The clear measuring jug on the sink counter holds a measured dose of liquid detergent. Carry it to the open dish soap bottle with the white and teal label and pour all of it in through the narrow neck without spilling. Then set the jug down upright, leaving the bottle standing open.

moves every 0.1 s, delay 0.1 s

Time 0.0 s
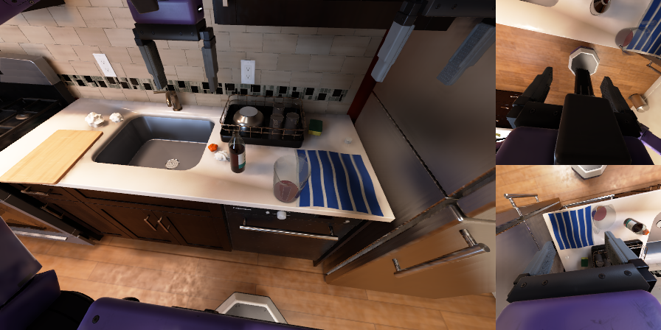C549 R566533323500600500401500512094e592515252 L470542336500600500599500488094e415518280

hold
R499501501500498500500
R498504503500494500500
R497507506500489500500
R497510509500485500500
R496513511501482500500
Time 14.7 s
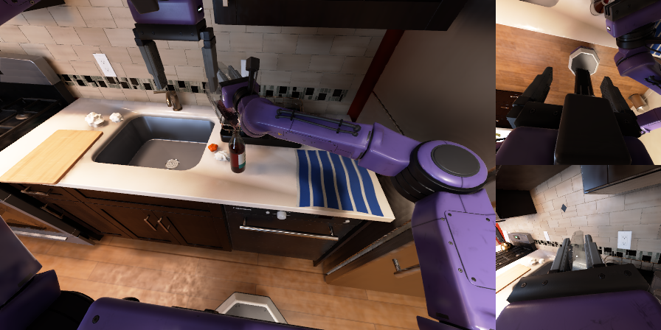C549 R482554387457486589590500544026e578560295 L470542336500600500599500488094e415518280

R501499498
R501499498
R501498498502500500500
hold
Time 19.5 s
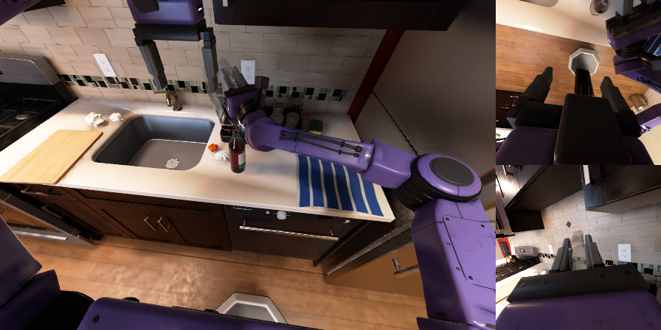C549 R485552380459465584590499544026e583569295 L470542336500600500599500488094e415518280

R502498495503500502500
R502498495503500501500
R502499497503500501500
R501499498
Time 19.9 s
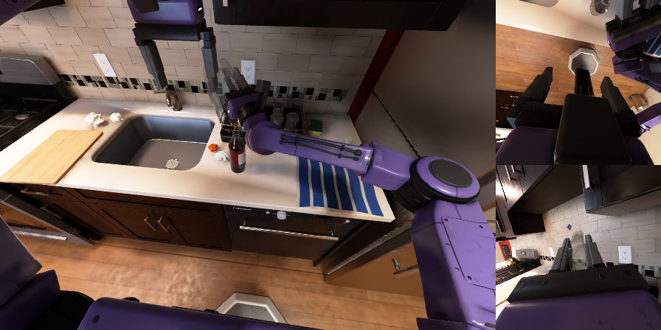C549 R486551378459462583590499544026e584570295 L470542336500600500599500488094e415518280

hold
hold
hold
hold
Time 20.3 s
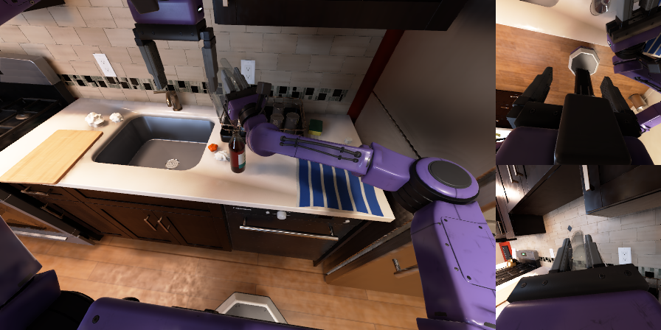C549 R486551378459461583590499544026e584570295 L470542336500600500599500488094e415518280

hold
R500499499
hold
hold
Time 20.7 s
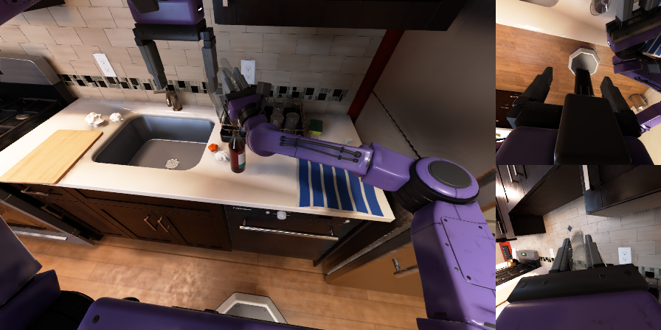C549 R486551378459461583590499544026e584570295 L470542336500600500599500488094e415518280

hold
hold
hold
hold
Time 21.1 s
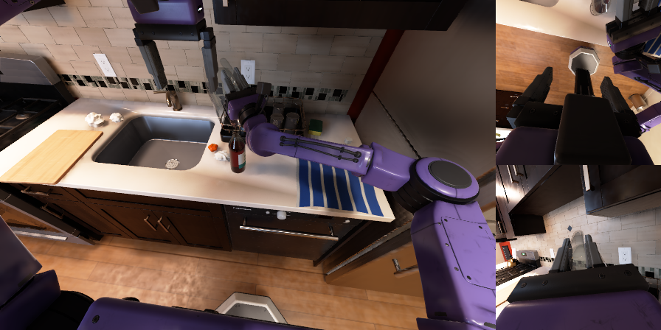C549 R486551378459461583590499544026e584570295 L470542336500600500599500488094e415518280

R501499498501500501500
R502498496502500501500
R503498495503500502500
R503498494504500502500
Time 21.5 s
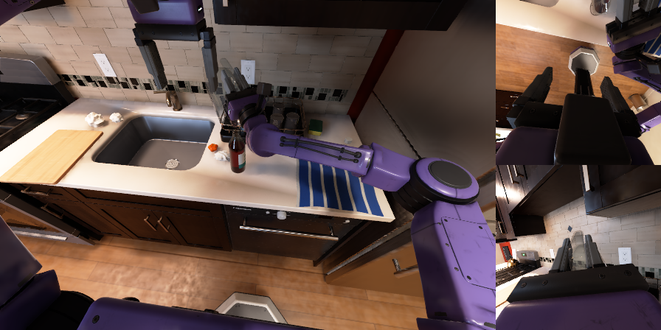C549 R486551377459460582590499544026e584570295 L470542336500600500599500488094e415518280

R503499494504500502500
R503499494505500502500
R503499493505500502500
R503499493505500503500
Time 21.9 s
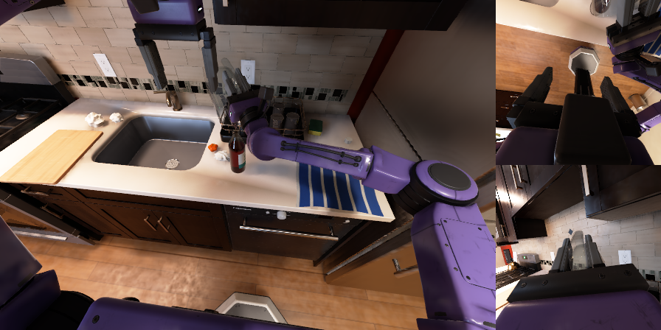C549 R487551376460456581590499544026e585572295 L470542336500600500599500488094e415518280

R503499492505500503500
R504499492506500503500
R504499491506500503500
R504499491506500503500
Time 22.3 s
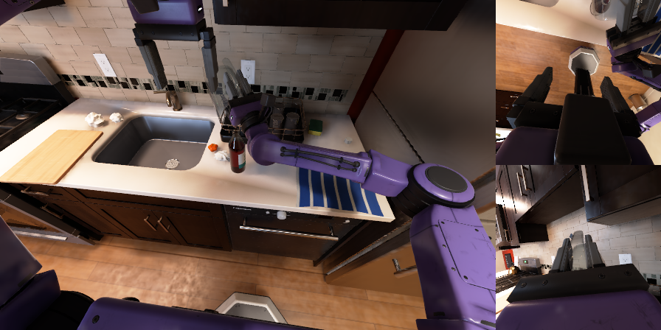C549 R488551373462450578590500544026e585574295 L470542336500600500599500488094e415518280

R505500490507500503500
R505500490507500503500
R505500490507500504500
R505500489507500504500
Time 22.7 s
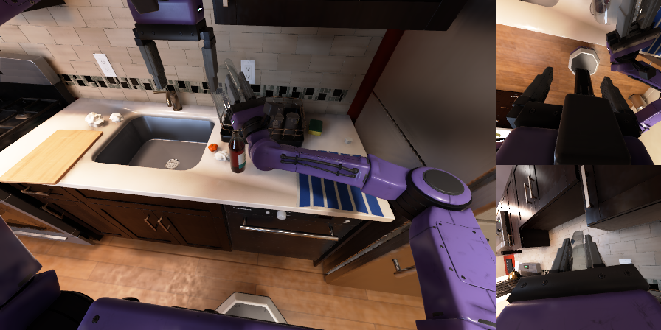C549 R490551370463443574590499544026e586577294 L470542336500600500599500488094e415518280

R505501489507500504500
R505501489508500503500
R505501490508500503500
R505502490508500503500
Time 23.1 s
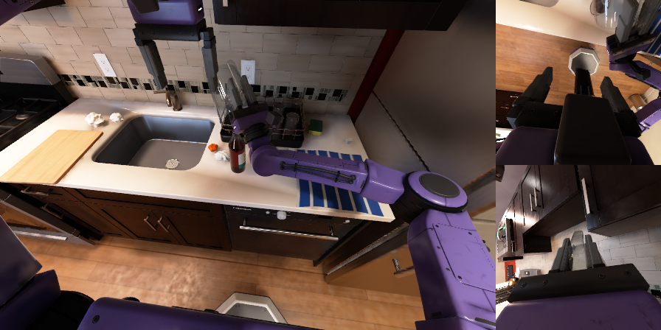C549 R492551367466436569590500544026e587579294 L470542336500600500599500488094e415518280

R505502490507500504500
R504502489507500504500
R504502489507500504500
R505502490507500504500
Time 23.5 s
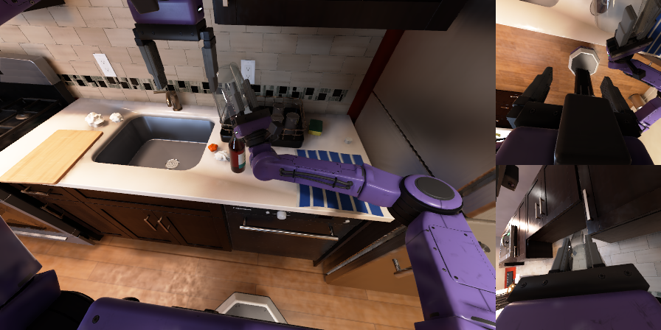C549 R493552363469429564590499544026e587582294 L470542336500600500599500488094e415518280

R505502490507500504500
R505502490507500503500
R504503492507500503500
R503502493506500503500
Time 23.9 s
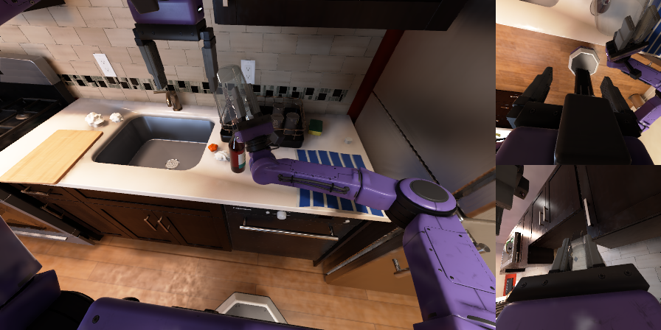C549 R495553360472424558590500544026e586584294 L470542336500600500599500488094e415518280

R502501495
R502501496503500501500e500506499
R502501497502500501500
R502501497502500501500
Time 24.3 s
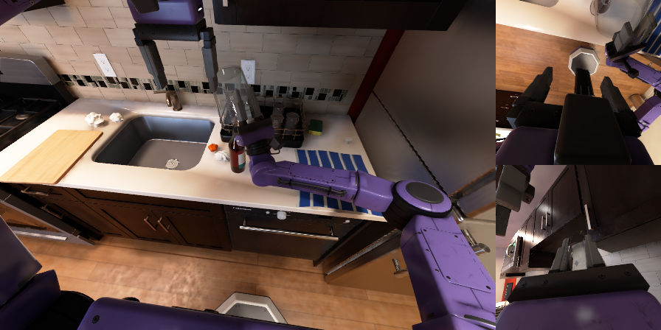C549 R496554358473420554590499544026e586587293 L470542336500600500599500488094e415518280

R501500497502500501500
R501500497503500501500
R501500497
R501500497503500501500
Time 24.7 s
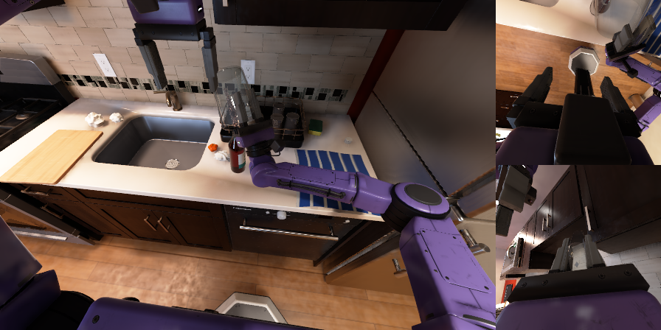C549 R496554357474419552590499544026e586588293 L470542336500600500599500488094e415518280

R501500497
R502500497502500501500
R501500498502500501500
R501500499
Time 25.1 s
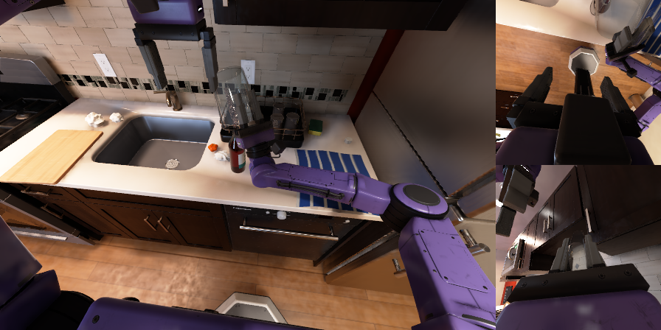C549 R497554356475417550590499544026e586588293 L470542336500600500599500488094e415518280

R500500499501500501500
hold
hold
hold
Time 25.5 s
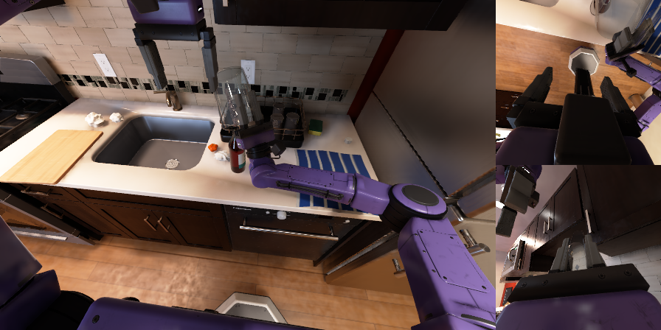C549 R497555356475417549590499544026e586589293 L470542336500600500599500488094e415518280

hold
hold
hold
hold
